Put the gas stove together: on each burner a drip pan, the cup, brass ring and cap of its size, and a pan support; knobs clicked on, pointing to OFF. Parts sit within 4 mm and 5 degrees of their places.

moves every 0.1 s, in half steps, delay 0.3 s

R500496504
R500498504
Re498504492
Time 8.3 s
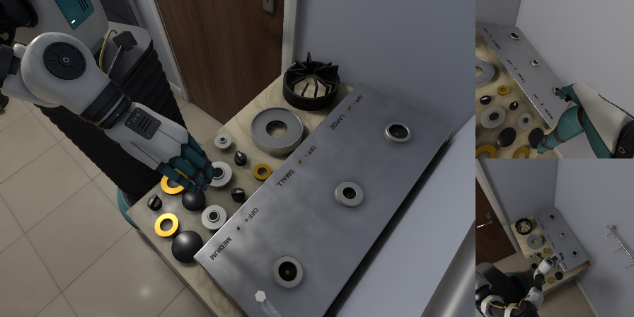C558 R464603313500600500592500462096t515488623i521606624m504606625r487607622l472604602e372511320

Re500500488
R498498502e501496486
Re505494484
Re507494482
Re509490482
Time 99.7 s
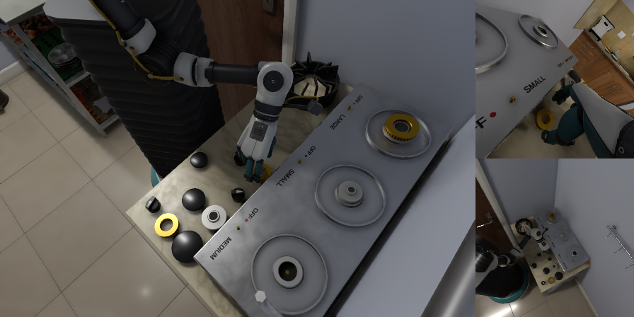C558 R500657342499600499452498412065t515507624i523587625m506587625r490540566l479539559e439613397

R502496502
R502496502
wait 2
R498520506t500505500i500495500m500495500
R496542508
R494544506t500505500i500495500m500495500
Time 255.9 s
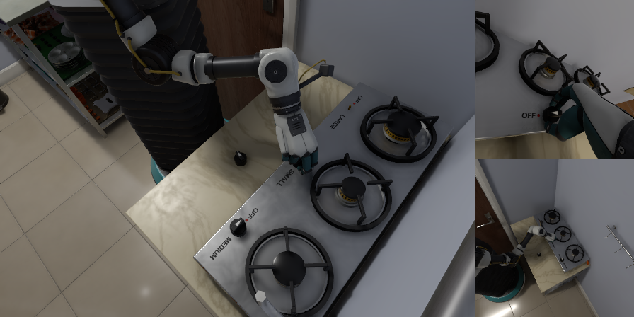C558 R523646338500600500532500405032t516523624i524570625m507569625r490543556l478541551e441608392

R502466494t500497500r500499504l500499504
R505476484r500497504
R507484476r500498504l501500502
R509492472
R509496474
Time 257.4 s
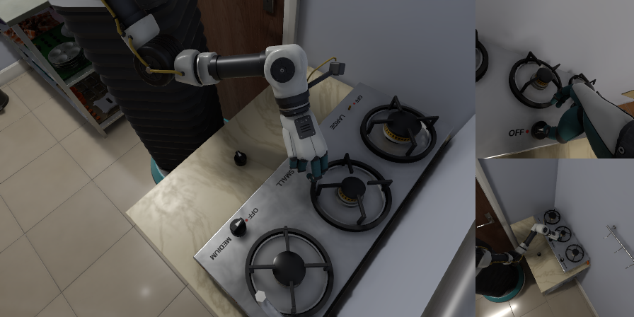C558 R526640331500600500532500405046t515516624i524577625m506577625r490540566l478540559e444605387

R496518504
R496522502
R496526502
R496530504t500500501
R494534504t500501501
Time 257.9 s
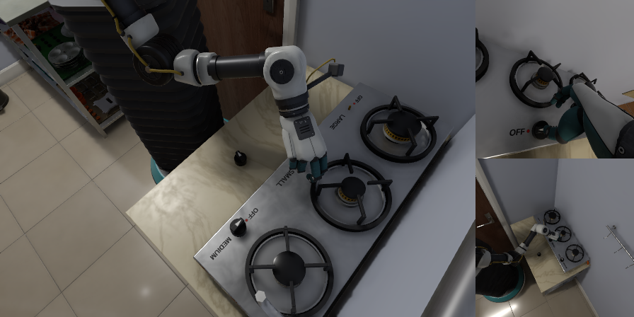C558 R526640331501600500532500405046t515516624i524577625m506577625r490540566l478540559e444605387

R494540504
R494544504
R494550506
R504502500500500500500
hold
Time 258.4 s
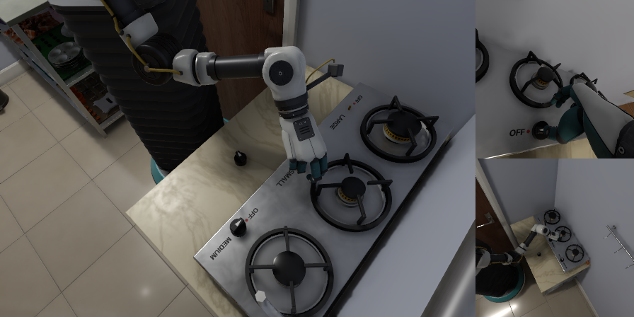C558 R526640331502600501533501406046t515516624i524577625m506577625r490540566l478540559e445604386

hold
R498502504
hold
hold
R498488504t501502500
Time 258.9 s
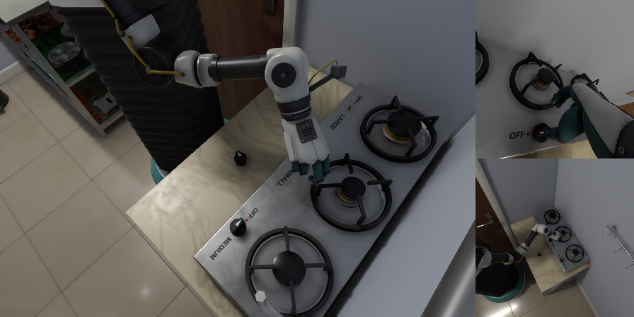C558 R527640331501600503533502406047t514515625i524577625m506577625r490540566l478540559e445604386

R500478502
R500478502t501500499
R500486502t500499500
Rt500499500
hold
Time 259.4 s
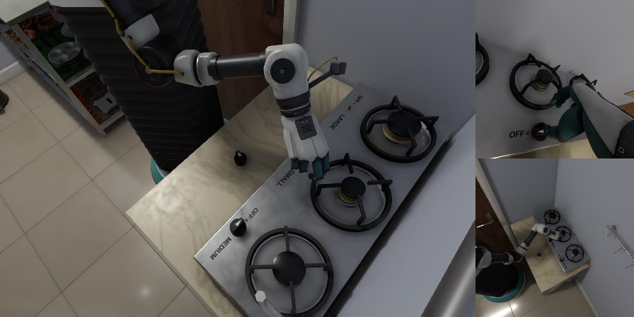C558 R526638331501600502533501406045t515517625i524577625m506577625r490540566l478540559e445604386

hold
R476498509500486500500t500496500i500504500m500504500
R451500516500470500500
R425506523498452500500
R411514533498440500500
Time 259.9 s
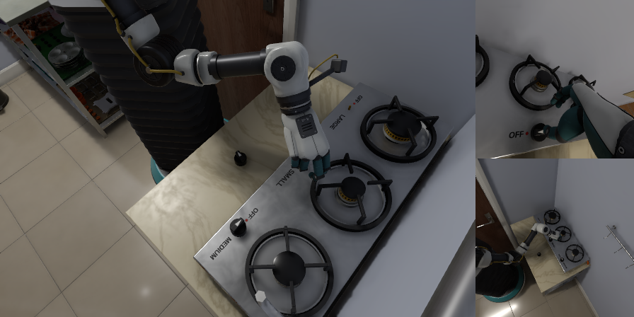C558 R525637331501600502536501407047t515516625i524578625m506578625r490540566l478540559e442605385

R407524541500432500500
R414532547500430500500
R422540551500430500500
R430546553500430502500
R438546552500430500500
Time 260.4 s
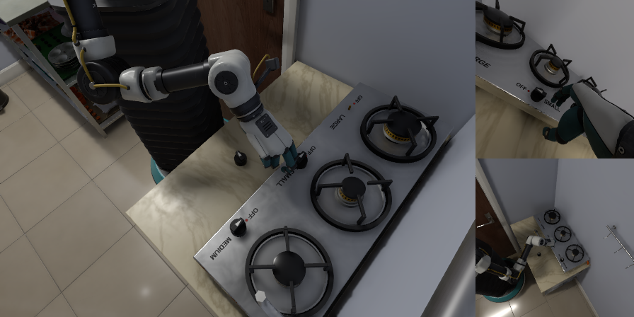C558 R504643339500600500578500437053t515513625i524581625m506581625r490540566l478540559e406604373

R444546550500432500500
R453538540500444500500
R467528529500456500500
R483516517502474500500
hold
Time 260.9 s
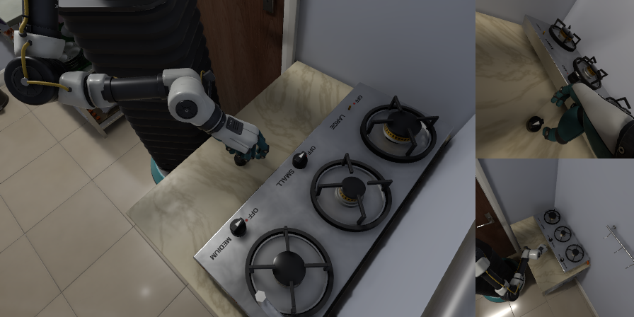C558 R488655352500600499600500492053t515513625i524581625m506581625r490540566l478540559e385592363

hold
hold
hold
hold
R504498502
hold
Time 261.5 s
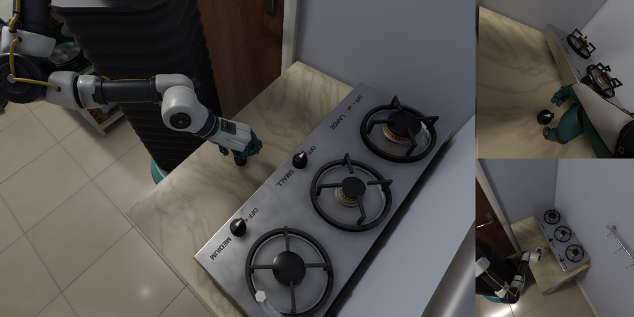C558 R485657354500600500600500503053t515513625i524581625m506581625r490540566l478540559e384589362

hold
hold
R502520500t500506500i500495500m500495500
R502542500498500500500
R502544502t500506500i500495500m500495500
R502530502t500502500i500499500m500499500
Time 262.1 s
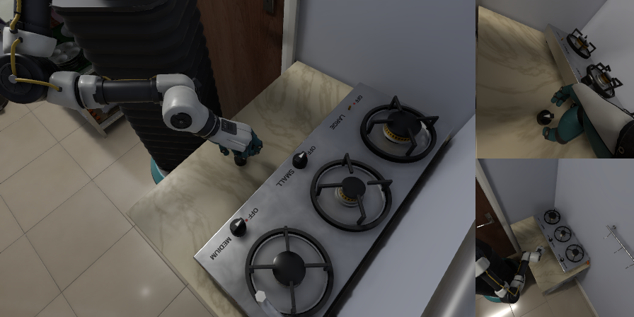C558 R486657354500600500600500503053t515513625i524581625m506581625r490540566l478540559e385591363

R502514502t500506499i499497500m500497499r500500499l501500499
Rt500502500i500498500m500498500r499500500l501500500
Rt500507499i500496500m500496500r500500499l500500499
Rt500498500i500499500m500500501r500500501l500499501
Ri500501500
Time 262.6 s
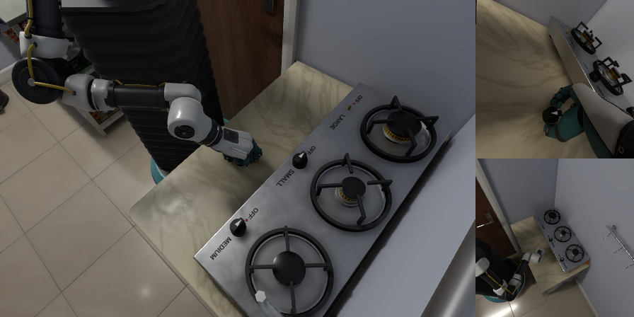C558 R486666354500600500600500503038t515521624i524575625m506575625r490540565l479540559e386597369

Rm500501500
Rt500504500i500495500m500494500
Rt500504500i500495500m500494500
Rt500504500i500495500m500494500
Rt499500500i500499500m500499499
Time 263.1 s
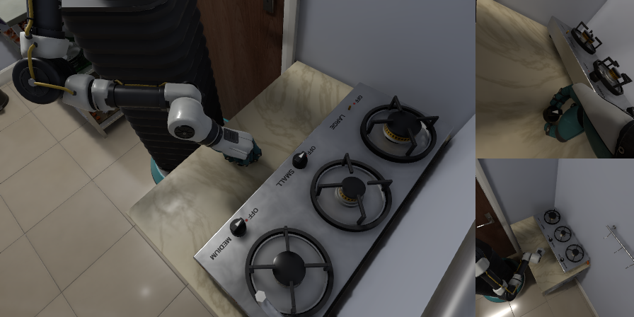C558 R486666354500600499600500503038t515520624i524574625m506574626r490540566l479539560e386597369

Rt500506499i500498500m500497499r500500499l500501499
Rt501512498i499496499m500495498r500500497l501500497
Rt501515497i499494499m500493498l501500497
Ri499493498r500500497l501500497
R502492502t501514497i499492498m499492498r500500497l501500497
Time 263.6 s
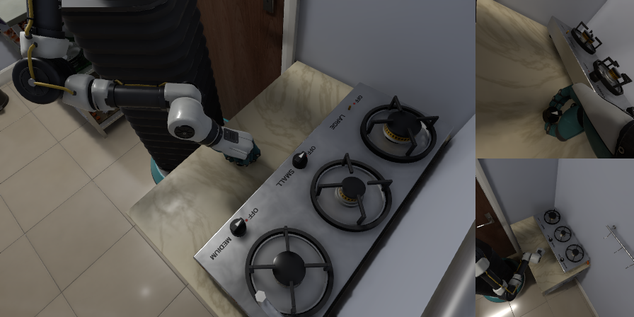C558 R486666354500600499600500503031t515523624i524569626m506569625r490540566l479539559e386597369

R502480502r500500497
R514470507500506500500r500500497l500500498
R537462519500518500500r500500497l500500498
R567458530500532500500
R596452541500544500500r500501498l500501498
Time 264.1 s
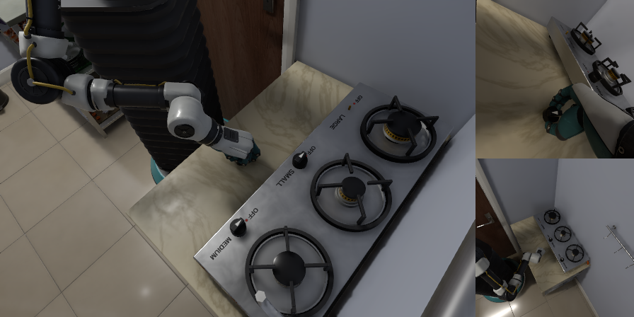C558 R486663354500600499600500503029t515524624i523569625m506568626r490540561l479539555e386596368

R612450546500554500500
R616448548500556500500
R616450546500556500500r499501499l500501499
R618450544498558500500
R618454540498558502500
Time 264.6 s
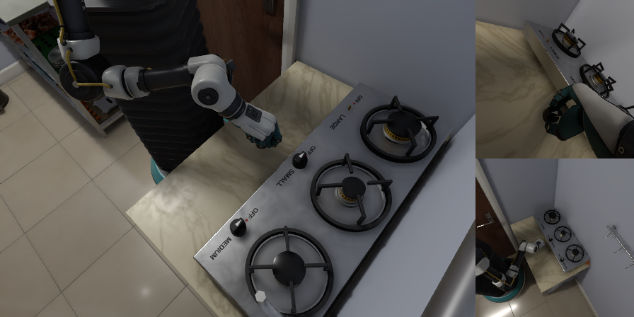C558 R507652362500600500595500467028t515524624i523569625m506567625r490540558l479540552e411614393

R621458538500560500500r500502499l500501500
R615470534500556500500
R601484528498550500500
R591494525498546500500
R577500521498540498500
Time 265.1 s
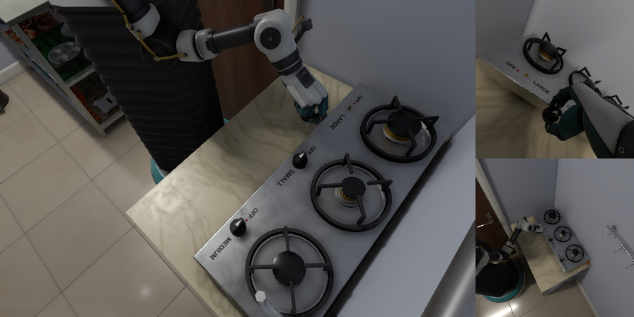C558 R538641372500600501565501424028t515524624i523569625m506567625r490542556l478541551e450608416

R567506518500534498500
R547508514500526500500
R522502509
hold
R496498500500500498500
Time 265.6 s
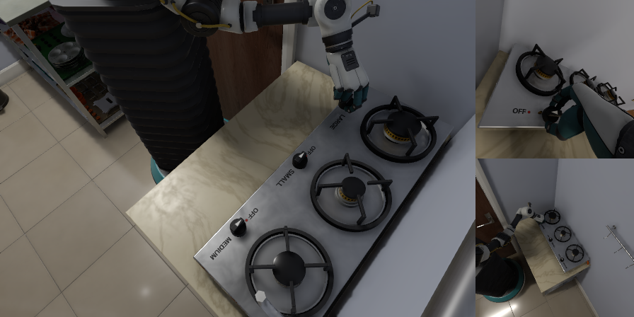C558 R560641378500600500534500406028t515524624i523569625m506567625r490543556l478542551e474590419

hold
hold
R496498502500490500500
R494500502500482500500
R492504502500484500500
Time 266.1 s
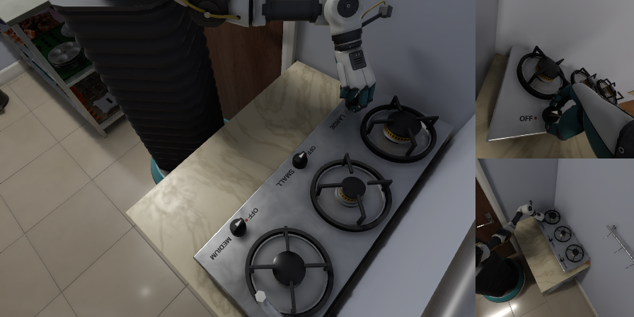C558 R561642378500600500531500405028t515524624i523569625m506567625r490543556l478542551e474590419

R494506502
R498508504t500515496m501494498
R500510504
R500508502
R498508502
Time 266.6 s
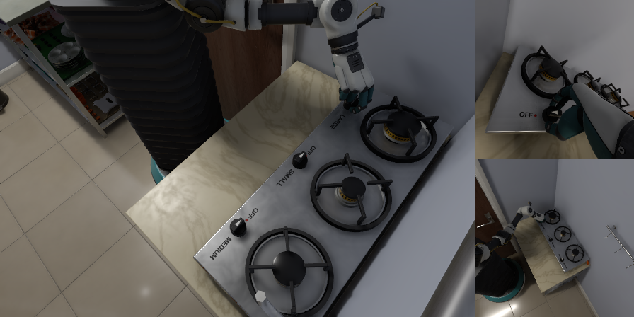C558 R560643378500600500539500408028t515524624i523569625m506567625r490543556l478542551e472593419

R498508502
R498508502
hold
hold
R498496502
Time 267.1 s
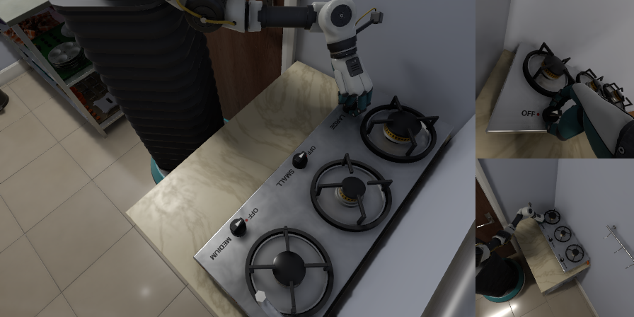C558 R561647378500600500539500408028t514525624i524569625m507567625r490543556l478542551e472592418

hold
hold
Rt502514497m499494498
hold
hold
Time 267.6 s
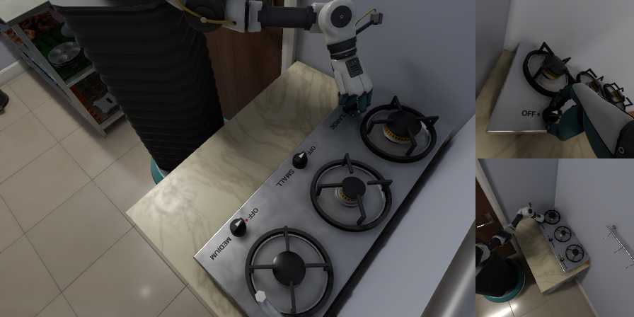C558 R561647378500600500539500408028t514525624i524568625m507567625r490543556l478542551e472592418

R496498502500504500500
R496496502500510500500
R498496502
hold
hold
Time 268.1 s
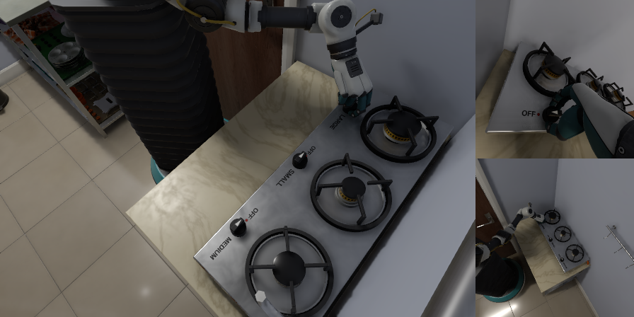C558 R560647378500600500538500407028t515525624i524569625m506567625r490543556l478542551e472592418

hold
hold
R496496502
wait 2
R496496502
hold
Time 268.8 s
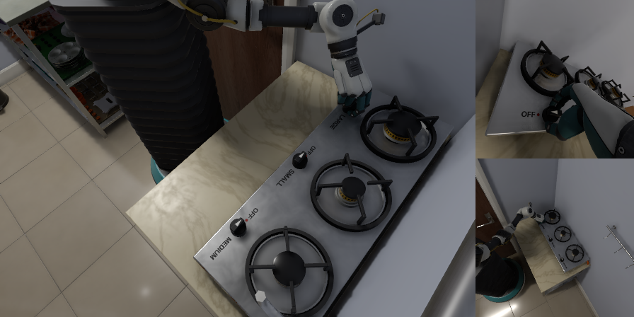C558 R560647378500600500535500406028t516525624i524569625m506567625r490543556l478542551e473592418

hold
R496496502498494500500
R496496502498488500500
R496496502500490500500
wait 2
Rt499511498i499493499m500496499
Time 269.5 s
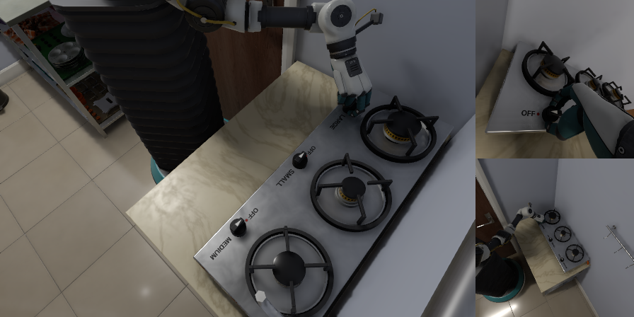C558 R560647378500600500540500408028t516525624i524569625m506567625r490543556l478542551e471593418

R498494502t500504500i500498500m500499500
Rt500499500i500501500m500501500
R498490502t500497500i500503500m500503500
R496482502t500495500i500505500m500505500
R498472502t499492500i500508500m500509500r500499502l501498502
R500468500t499494500i500505500r500498506l500499503
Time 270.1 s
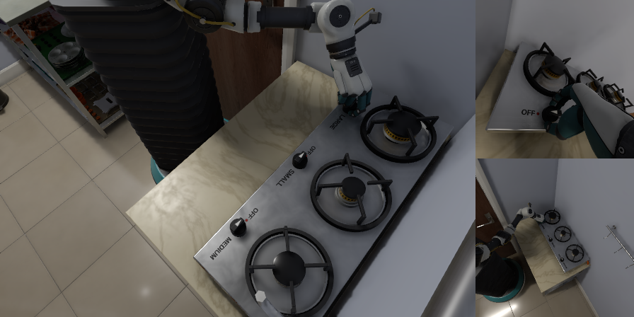C558 R560646378500600500540500409032t516523625i524571626m506569626r490543556l478542551e471593418

R504468496r500499504l501498506
R507474486m500501500
R511484478i500499500r500500502l500500503
R513492474l500500502
R513496474r500500502l500500502
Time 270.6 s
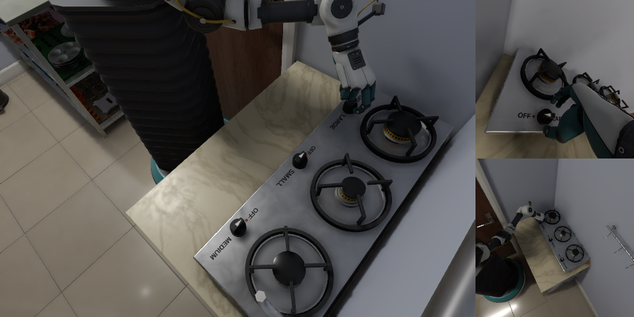C558 R561640377500600500541500409047t515516625i524578626m506578626r490541561l479539557e472592418

R507498484r500500502
Rr500500502
R498496502r500500502
hold
Rr500499501
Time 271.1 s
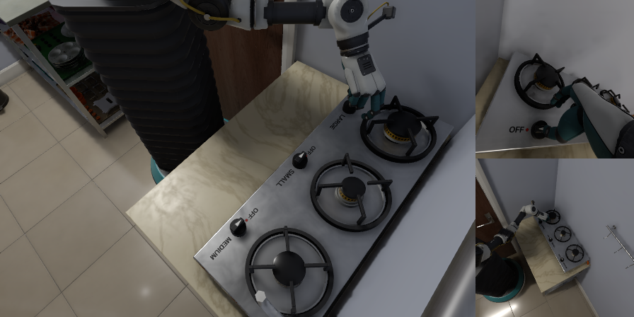C558 R564639371500600500541500409047t515516625i524577626m506578626r490541564l478539559e475589414

R498498502r500499501
R498504502
R498508502
R496510502t500501500
R496514504
R496518502
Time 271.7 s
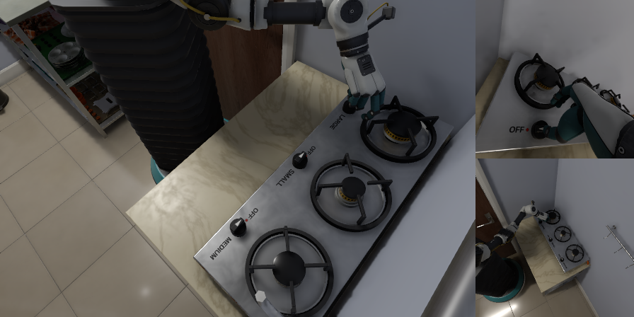C558 R564640371500600500541500409047t515515625i524577626m506578626r490540566l478539559e475588414

R494524502
R492528502
R492532502t501502500
R492536502t501503500
R490542504t501504500
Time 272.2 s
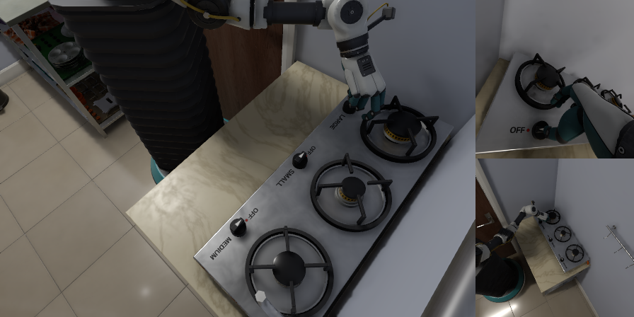C558 R564640372501600501541500409048t514514624i524577626m506578626r490540566l478539559e476588414

R490544504
R490550504t502504501
R490554502
R506502500500500500500t503504501
R504502500t504505501
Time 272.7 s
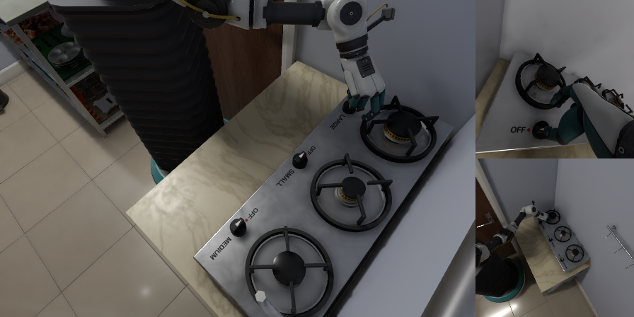C558 R564640372502600502541501409047t514515624i524577626m506578626r490540566l478539559e476587413

Rt503503501
Rt501500500
Rt501502500
hold
hold
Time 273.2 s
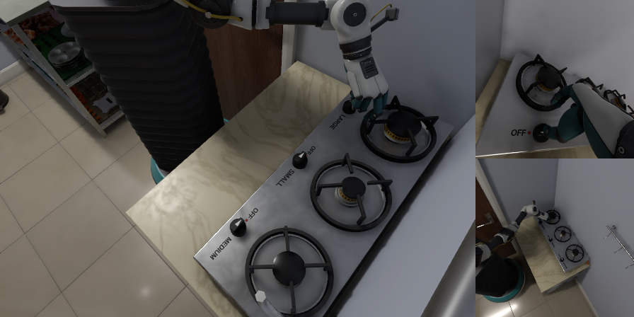C558 R566640371501600503541502409047t515516625i524577626m506578626r490540566l478539559e476587413

R498494502
R496480502t501500500
R498478502
R498484504t500499500
Rt499499500
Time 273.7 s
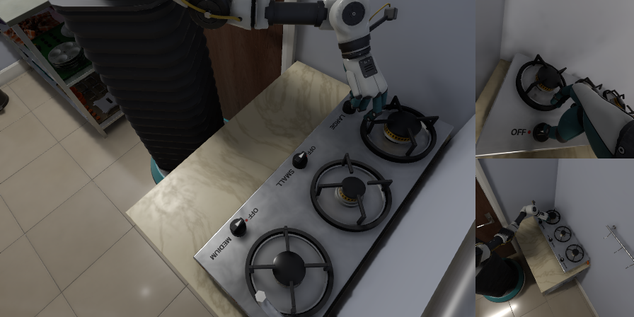C558 R565640371501600502541502409045t515518625i524577626m506578626r490540566l478539559e476588413

hold
hold
R480484505t500491500i500509500m500508500
R460468505t500482500i500517500m500517500
R436452506
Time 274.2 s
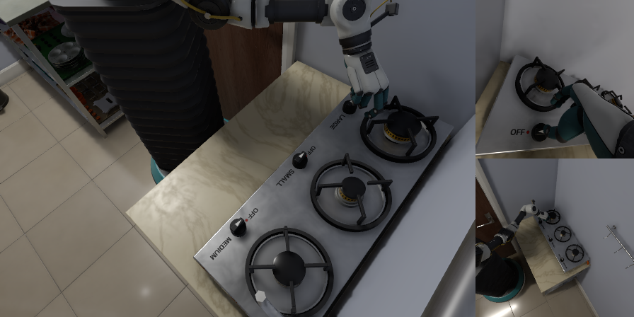C558 R565638371502600502541501409045t515517625i524577626m506578626r490540566l478539559e476588414

R422442503i500508499m500508499
R410436499
R406434495500500502500
R418442495
R434454496
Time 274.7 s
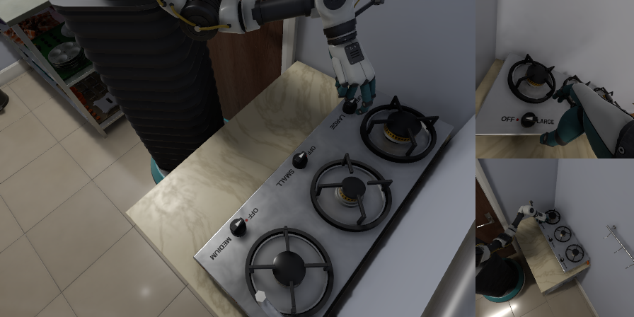C558 R551628372502600502541501409079t515499625i524594625m506594625r490540566l478539559e464600416

R460472499
hold
hold
hold
hold
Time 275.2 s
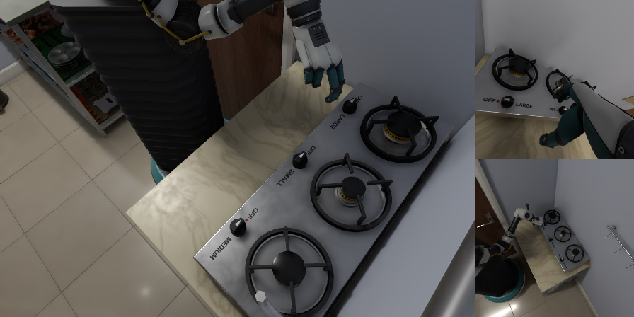C558 R535617371502600502541501409080t515499625i524594625m506594625r490540566l478539559e457605416

hold
hold
hold
hold
hold
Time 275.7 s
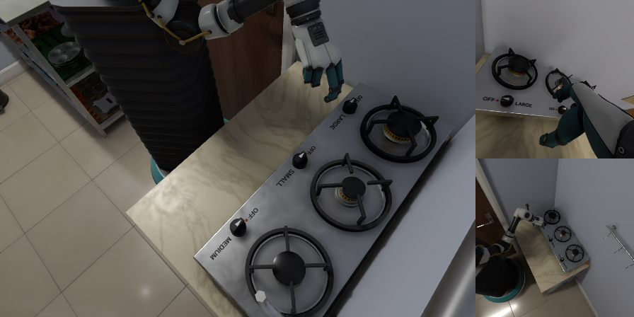C558 R535617371501600502541501409080t515499625i524594625m506594625r490540566l478539559e457604416

hold
hold
hold
hold
hold
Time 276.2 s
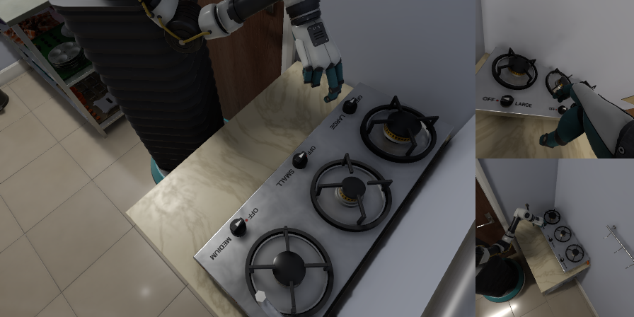C558 R535617371501600502541501409080t515499625i524594625m506594625r490540566l478539559e457604416

done
